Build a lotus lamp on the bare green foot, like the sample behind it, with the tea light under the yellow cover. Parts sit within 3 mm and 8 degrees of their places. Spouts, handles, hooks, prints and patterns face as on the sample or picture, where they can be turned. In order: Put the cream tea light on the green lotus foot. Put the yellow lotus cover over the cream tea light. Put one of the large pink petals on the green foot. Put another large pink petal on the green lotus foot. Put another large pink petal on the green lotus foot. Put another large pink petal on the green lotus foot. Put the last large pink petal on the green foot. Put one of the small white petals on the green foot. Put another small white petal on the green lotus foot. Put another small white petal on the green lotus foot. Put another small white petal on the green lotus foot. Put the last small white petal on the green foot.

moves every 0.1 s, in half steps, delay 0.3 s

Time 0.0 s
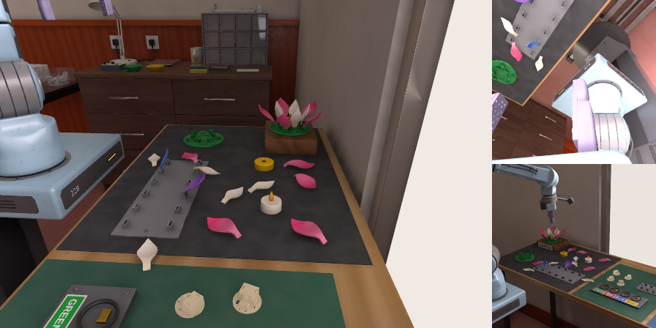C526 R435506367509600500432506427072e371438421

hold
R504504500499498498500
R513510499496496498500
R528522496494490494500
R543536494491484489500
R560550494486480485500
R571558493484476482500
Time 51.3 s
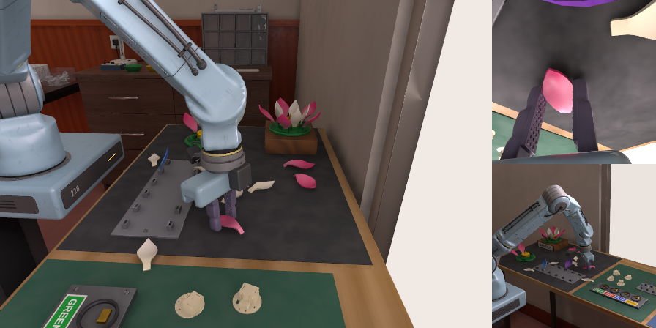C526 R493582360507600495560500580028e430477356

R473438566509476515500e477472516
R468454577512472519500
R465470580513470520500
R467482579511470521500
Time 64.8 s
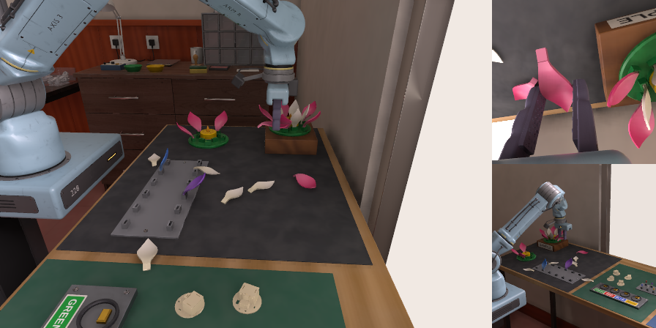C526 R514563423500600498511502599029e451478386

R467554511498502501500
R472554508
R478552506
R483546506499500498500
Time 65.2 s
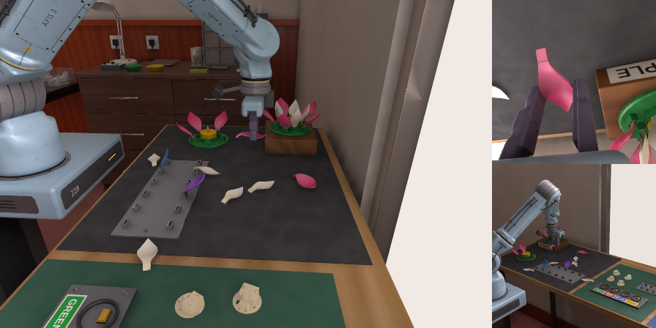C526 R505571426499600497512503599029e450477385

R490532504
R496520500
hold
R500504500
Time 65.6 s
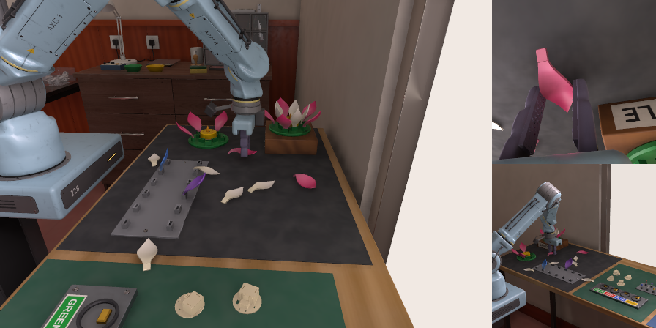C526 R501582427500600496512504599029e453480386

hold
hold
R501500502500502500510
R501500506500502500511
R501500509
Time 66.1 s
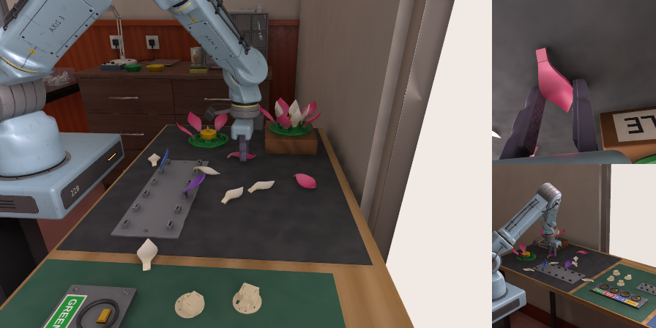C526 R500584427500600496512504599029e454481387

R501500509500498500505
hold
R501500502
hold
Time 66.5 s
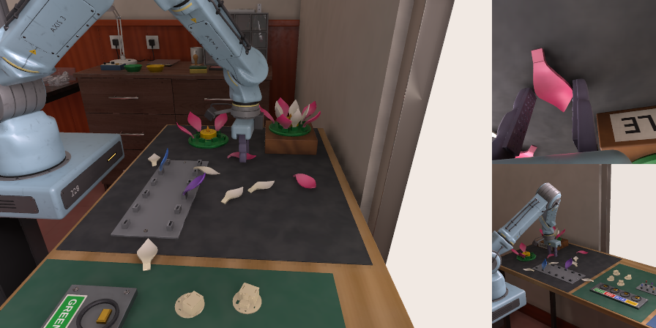C526 R501584428500600496513504599040e454481387

hold
hold
R500488500
R500478500500498500500
R499472498500488500500e489490490
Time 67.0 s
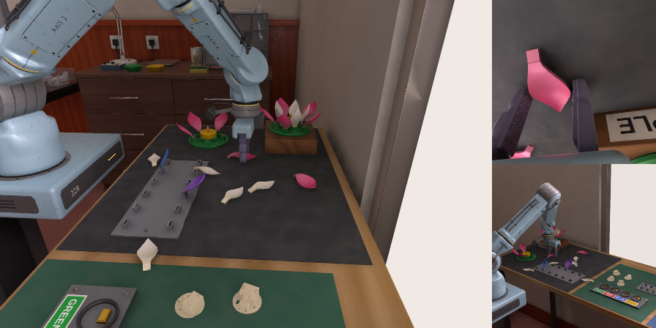C526 R501584429500600496512504599044e454481388

R501470497500478500500
R502474496500470500500
R502480496502464499500
R501486494502462499500
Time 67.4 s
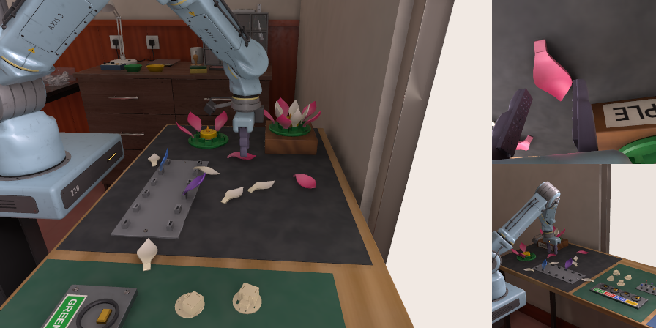C526 R501579429500600496506504600044e453480387

R500486496500462500500
R501484497500464500500
R501484494502464499500
R501486494502462499500e493502481
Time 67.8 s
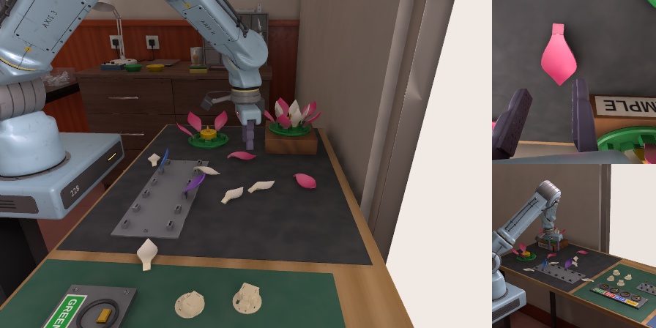C526 R501575428502600497480503598044e450478385

R502488496502462499500
R502490496500464500500
R500490496500464500500
R500492496502462499500
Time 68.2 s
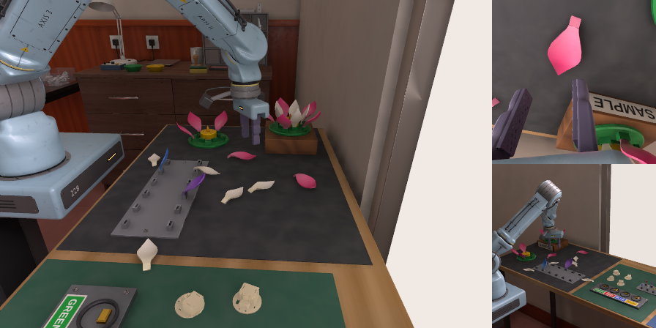C526 R501572427503600498454503589044e449477382

R501492494502462499500
R502494496502464499500
R502494496500464500500
R500496496501464502500e499510484
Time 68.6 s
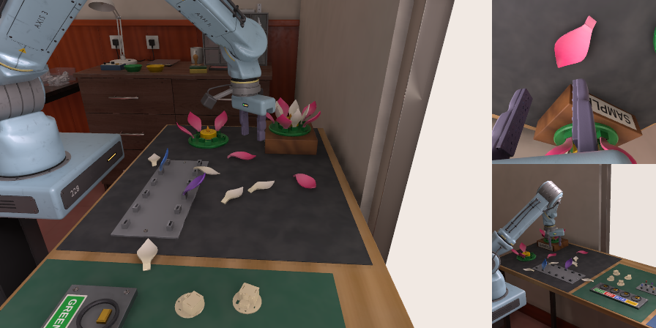C526 R501570426504600500431503572044e447477379

R501496497503462501500
R501496494502462499500
R501496497500462500500
R500498496500462500500
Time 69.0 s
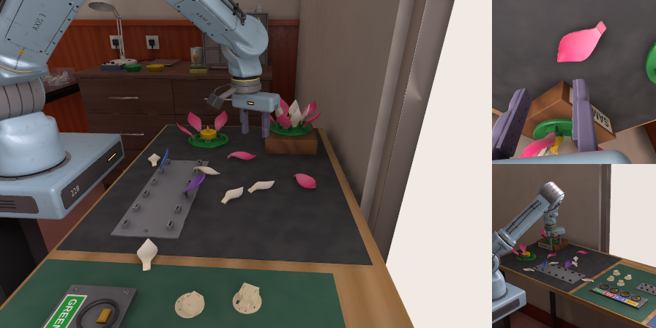C526 R502569425503600502414502551044e447478377

R501498494503464501500
R500498496503464501500e501512483
R501498497500462500500
R501498494500464500500
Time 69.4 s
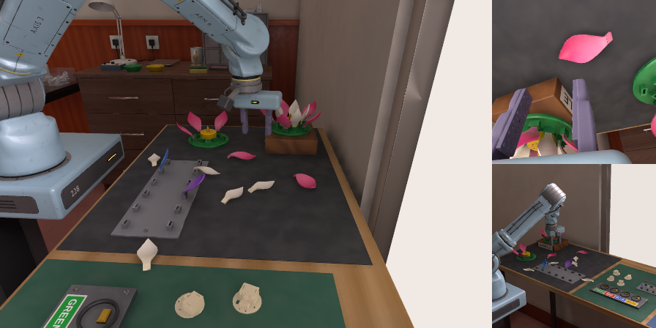C526 R502568424503600503403502524044e447479374

R502498496501464502500
R501500494501462502500
R500500496503462501500
R500500496503464501500e502514487
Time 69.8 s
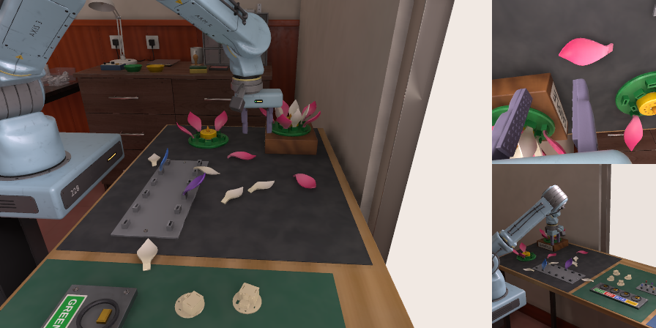C526 R502567423502600504400502497044e447481372

R501502494500464500500
R501502494500464500500
R500500496501462502500
R500502496501464502500
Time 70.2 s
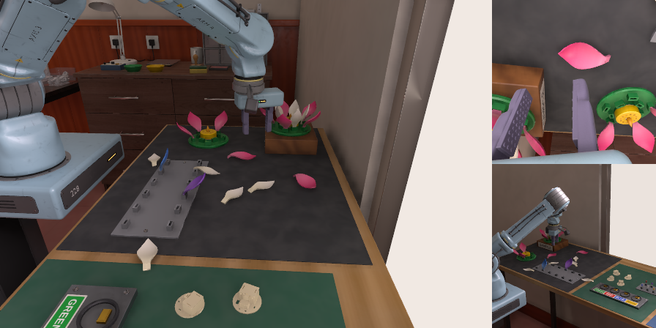C526 R502567422499600506405501469044e447483370

R501502497501464502500
R501504494501462502500e505512492
R501504494500462500500
R500504496500464500500
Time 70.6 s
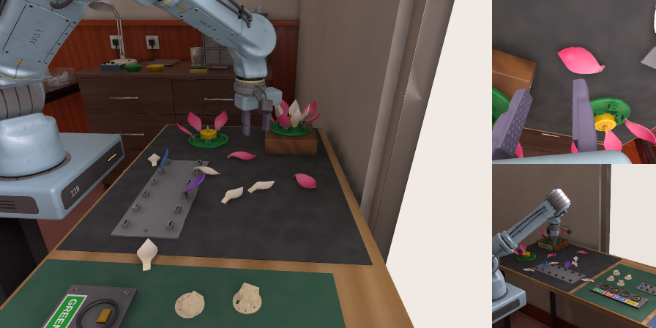C526 R502568421497600506417501444044e447485369

R500504496501464502500
R501506494501462502500
R501508494500462500500
R500508496498464501500e507514496
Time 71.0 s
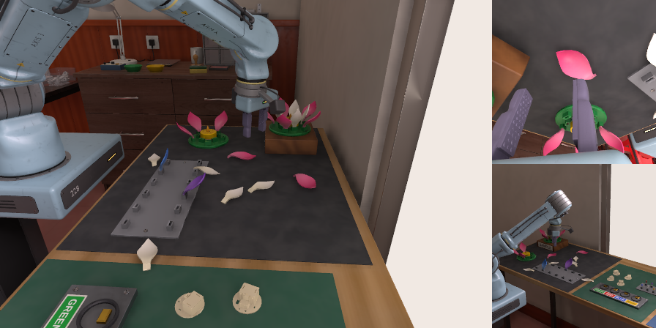C526 R502568420495600505436501423044e448487368

R501510494499464503500e507514496
R501512494501464502500e506512499
R500514496501464502500e507510500
R500516496500468500500e507510500
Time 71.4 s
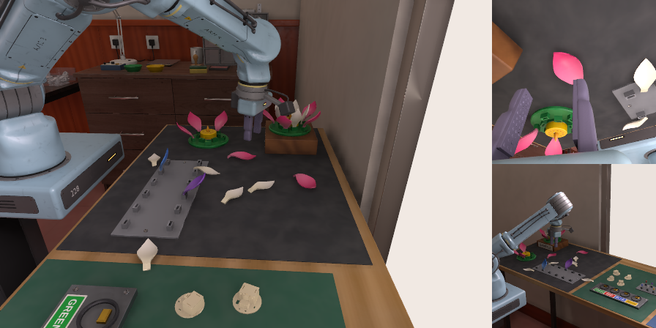C526 R503570419493600503460500408044e449489367

R502516496500472500500e507510500
R501514497500480500500e504508500
R501508497500488500500e504506500
hold
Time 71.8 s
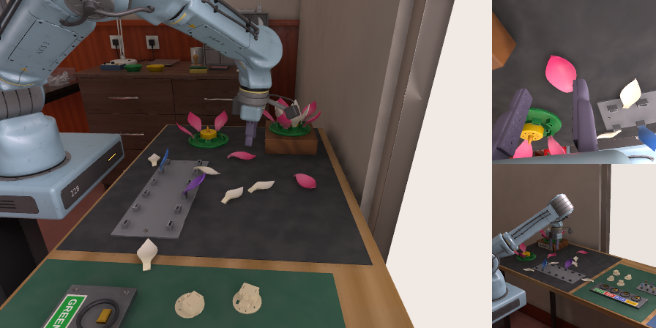C526 R503573418492600502484500401044e451491367

hold
R500502500500500500500
hold
R500500500
hold
